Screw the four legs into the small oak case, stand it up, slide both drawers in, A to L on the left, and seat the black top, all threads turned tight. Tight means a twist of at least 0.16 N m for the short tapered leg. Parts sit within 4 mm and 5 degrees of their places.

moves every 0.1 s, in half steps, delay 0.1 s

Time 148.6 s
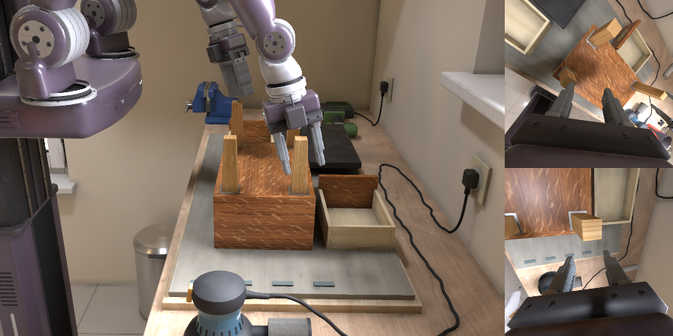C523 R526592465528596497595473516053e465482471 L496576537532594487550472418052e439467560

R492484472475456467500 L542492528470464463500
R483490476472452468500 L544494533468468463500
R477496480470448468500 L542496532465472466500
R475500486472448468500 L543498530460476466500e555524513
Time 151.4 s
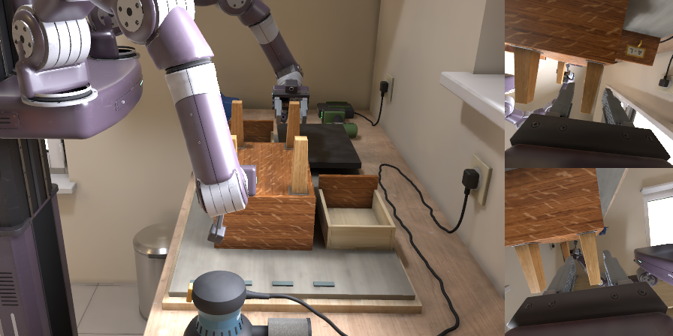C523 R492598474501527596400500502053e466519436 L526596552497528404600501497052e487527595

hold
L499500497
hold
L496498499
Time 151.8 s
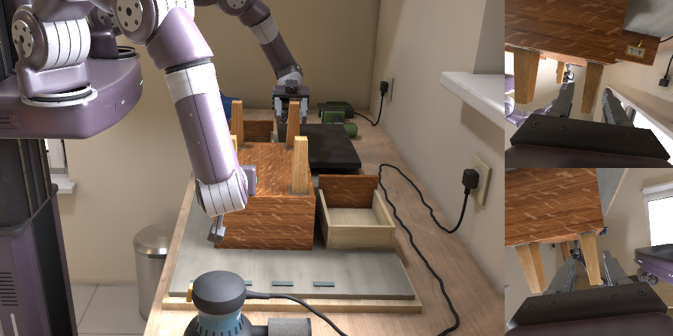C523 R492598474502527596400500502053e466519436 L526596551497528404600500497052e487527594

hold
hold
hold
R495496522500502500500 L504506482
R492496539500504500500 L507514464
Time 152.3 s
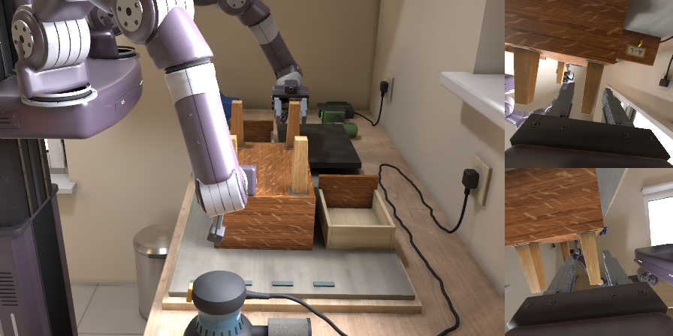C523 R492598474502527596400500502053e466519436 L526596551497528404600500497052e487527594

R494502546 L504516455
R498508546 L497514455
R499510544 L496512459
R499510537 L497508463
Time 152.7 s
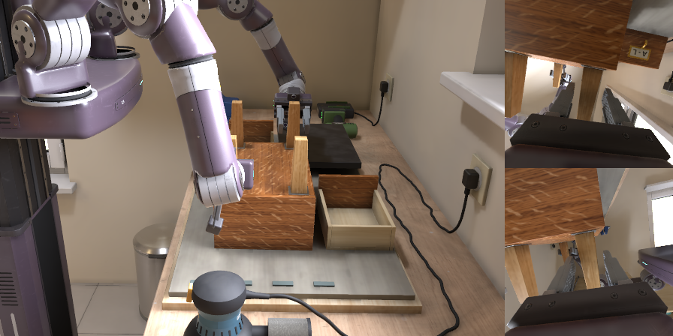C523 R491599483503527596400500504053e467518440 L527599543497528404600500497052e489529589

R499504523 L496504478
R498500508
hold
hold
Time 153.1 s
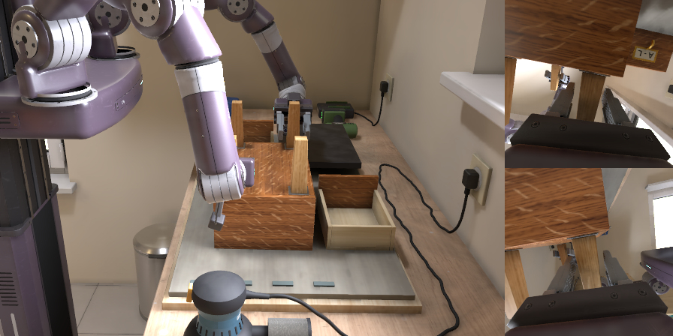C523 R491600488503527596400499504053e469519443 L527601537497528404600500497052e489530586

R497498501500500500460 L497498501500500500460
R497498501500500500460 L497498501500500500460
R498498499500500500460 L497498501501500498460
L498498499501500498490
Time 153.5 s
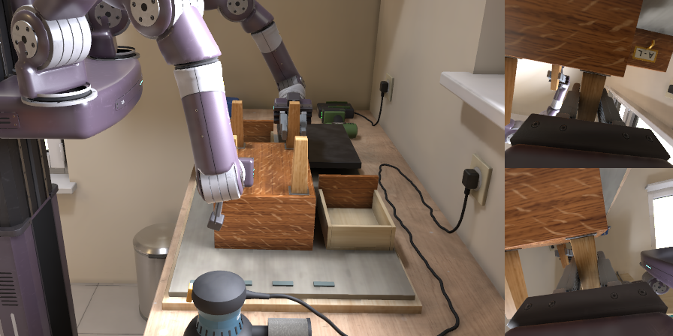C523 R491600488504527596400499504033e469519443 L527601537497528404600500497033e489530586

L498498499500500500490
L497498501500500500490
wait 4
R496488501499500497500 L496484501499500497500
R494476500500500494500 L494470500500500494500
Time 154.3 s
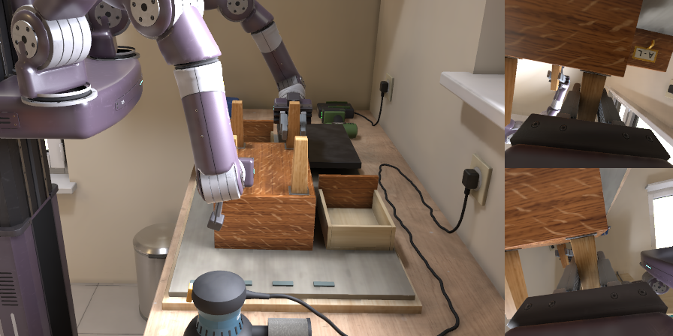C523 R491600488503528596400499504032e469519443 L527601538497528404600500497033e489530586

R487466500500500487500 L487450500500500487500
R479464502500500479500 L479440502500500481500
R472466504500500473500 L469432505498500472500
R468474507498500466500 L464432508498500466500
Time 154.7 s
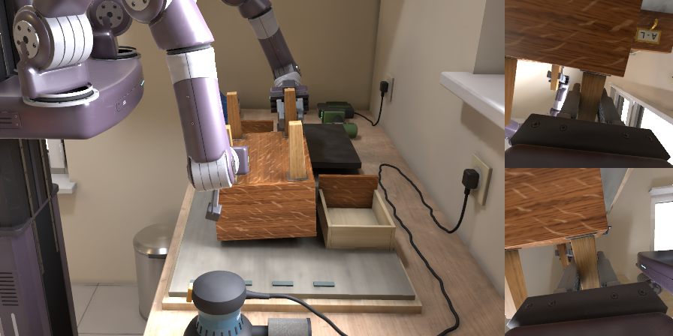C523 R489594488507527596401511504032e466513443 L524591538500528404599489497033e487520586

R468484509498500460500 L459436510498502460500
R468494509499498456500 L455442511499502456500
R472500510499498456500 L452450512497500455500
R474506511499498456500 L450456513497502455500
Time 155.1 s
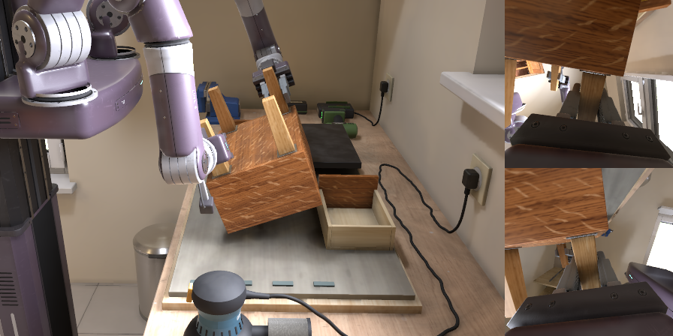C523 R483592490515524596409540504032e460510443 L515579539509526404591460497033e480505587

R477512514497498455500 L448464513498502453500
R481518515497500455500 L449472515498502453500
R484522516498498453500 L449480515498502453500
R489528515500498454500 L449488515498502453500
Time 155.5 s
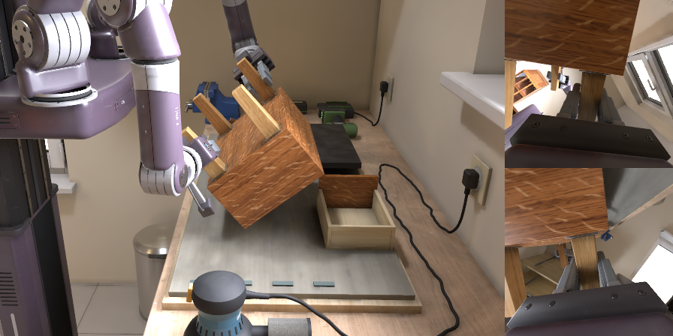C523 R478596493522519596427568504032e458515442 L505573542516521404573431497033e472498590

R493534517500496454500 L451500516495504455500
R497536516502494454500 L452506514495506455500
R502532515502492453500 L453508515495508455500
R503528516502490453500 L454508513494512452500
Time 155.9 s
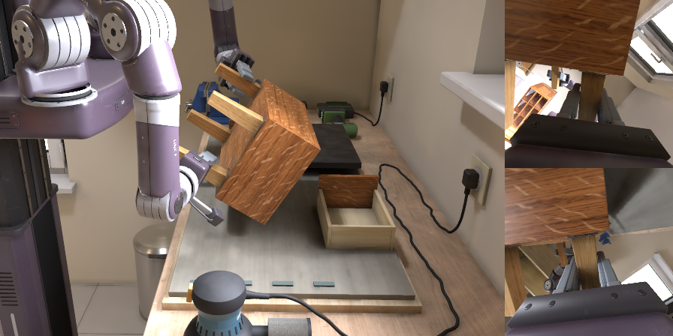C523 R478604496524510596453588503033e459527442 L495574546520513403546411498033e468500595

R506524514502488453500 L454510513494514452500
R510522514502486453500 L457512511496514453500
R515522513503486451500 L460516508496516453500
R518520510501484450500 L463520505498518453500
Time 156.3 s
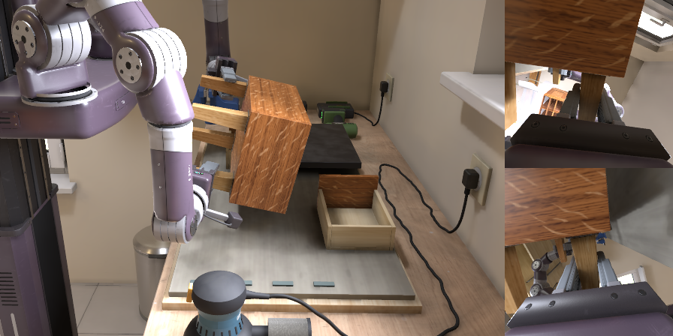C523 R480610499518501598485599502033e462539445 L487577549515504401514401498033e467507600

R521518507499482451500 L466524502498520453500
R525516506497480451500 L468526501501520452500
R528514505497480451500 L473528498502520453500
R531512501494482452500 L477530495505520451500
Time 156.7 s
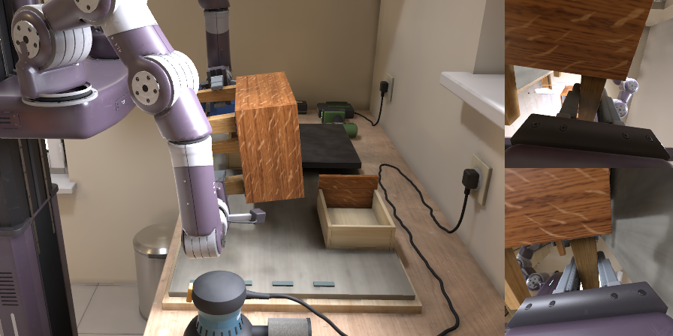C523 R486615500506498600519598501033e465548448 L480582550503500400480402499033e468515603

R534508498492482451500 L480532490507520452500
R538504493490482451500 L485534487509518452500
R540500492488482450500 L492534485509516452500
R542496488488484450500 L497532482511516453500
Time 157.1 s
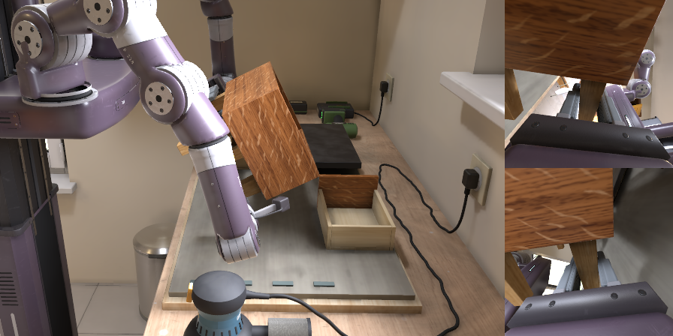C523 R494618498494504600551586500033e469553451 L478589549491505401448414500033e469519601

R544490487488486452500e510498509 L501530477513514454500
R545488483486486452500 L506530475513512452500
R546490481486488452500 L512536475511510451500
R548492480486492452500 L515542471511510453500
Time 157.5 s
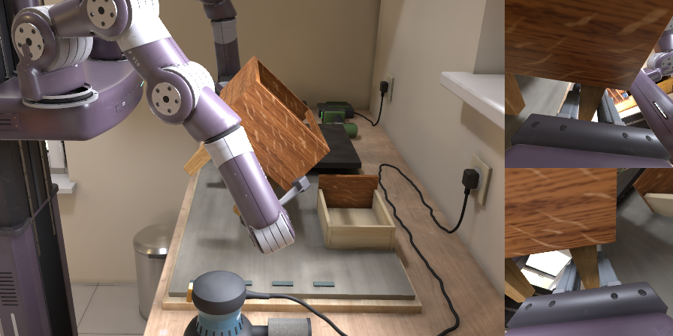C523 R504617494488515598577564500032e471553452 L479596546486516402422438500033e471521597

R549498478488494452500 L522552469512506456500
R550504476488494452500 L527558469512504456500
R550508476490496453500 L531562468508502454500
R549508478492498453500 L533562468508502454500
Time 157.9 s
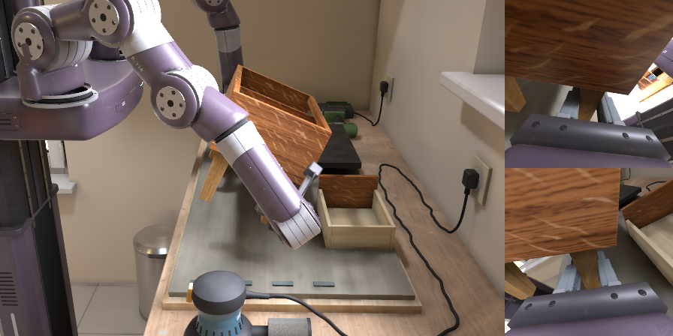C523 R516619487492527596596529500032e474556450 L485609539491527404404471501033e473528590

R541508484494500460500 L531560474506500460500
R533510487496502467500 L528554479504500468500
R523510495498502474500 L521542486502500475500
R515506498497502482500 L515528492501500484500
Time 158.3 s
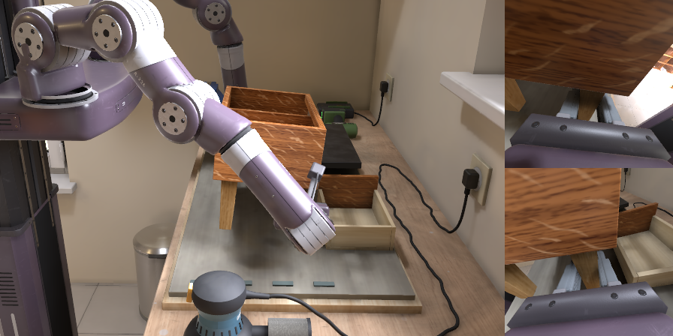C523 R523622483498530595600506500032e474560449 L491620536497530405400495502033e474536587

R508500502 L508514494
L501502496
Re523470493 L499498497502498501500e503496497
hold
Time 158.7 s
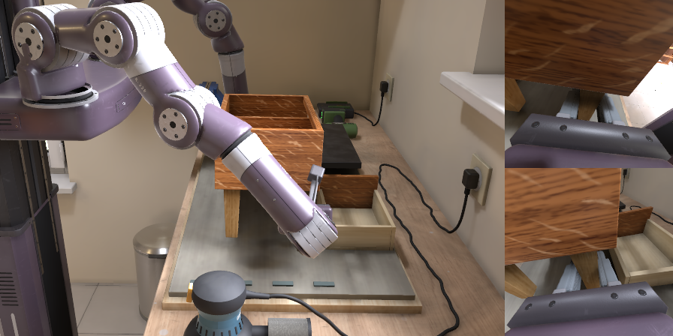C523 R525623483500530595600501500032e474562449 L493623535499530405400500501033e474540586

hold
R497496503
hold
R497504503498502499500 L499504497
R497512503 L499512497
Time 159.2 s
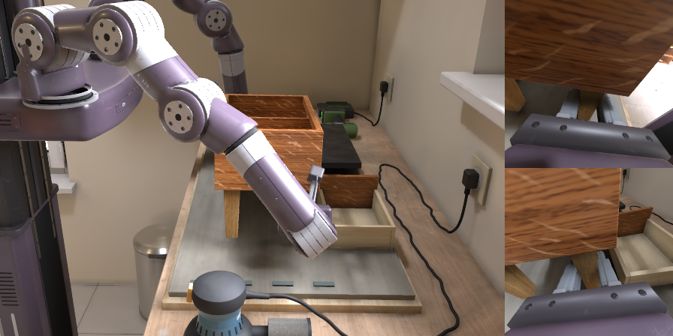C523 R525623483500530595600500500032e477559448 L493623535499530405400500501033e475540587

R499518504 L499514496500500500500
R499516504 L499512496
R499512504 L499508497
R497508503 L499506497
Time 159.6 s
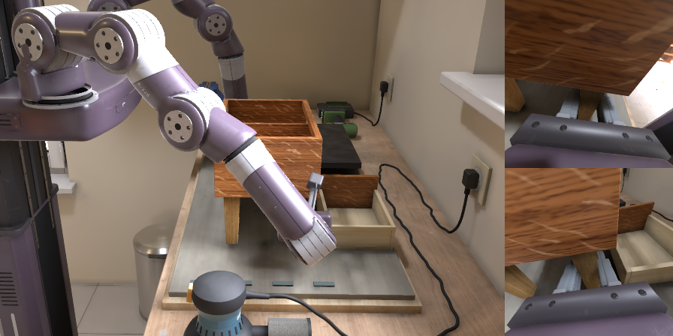C523 R525627483500530595600500500032e476563448 L493626535499530405400501501033e475543586

R499508504 L499508497
R498508506498500499500 L498510499
hold
hold
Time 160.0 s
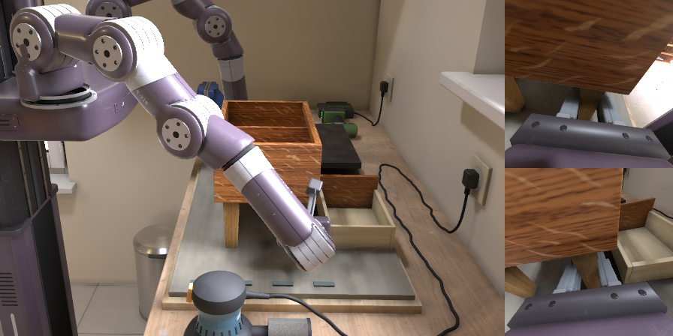C523 R525629483501530595600500499032e476566448 L493626535499530405400501502033e475544586

R499498508
hold
hold
R499500508498502499520 L500514500502500501519
hold
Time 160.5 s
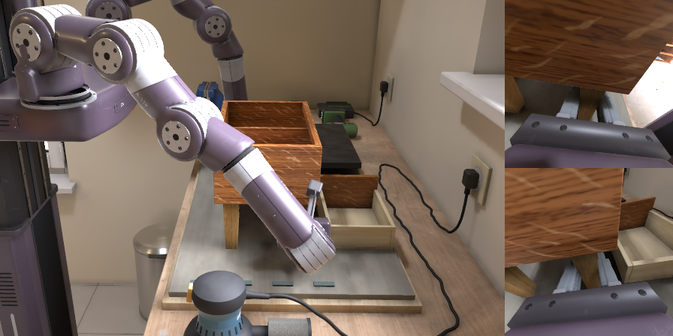C523 R525629483501530595600500499032e476567448 L493626535499530405400501501033e475544586

hold
R500496500498500499500 L497500501
R497494491 L496496507500498506500
R496490480 L496492518501494517500
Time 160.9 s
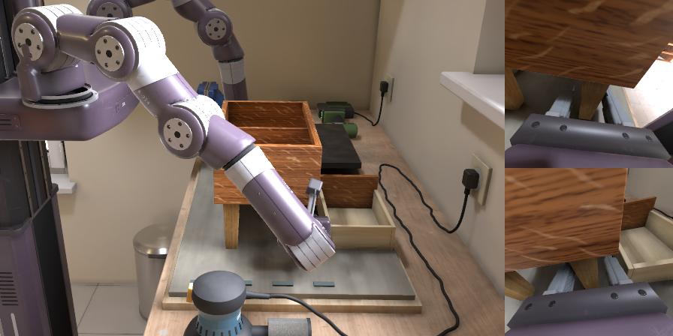C523 R525629484501531595600500499052e476567448 L493628535499531405400500501052e475545586

R496486465496500501500e504480480 L497488535505492525500
R497484449487500500500e507468473 L500484552511492526500
R497482436479500500500 L498484565519490525500
R496482427473500500500 L500484573529490522500
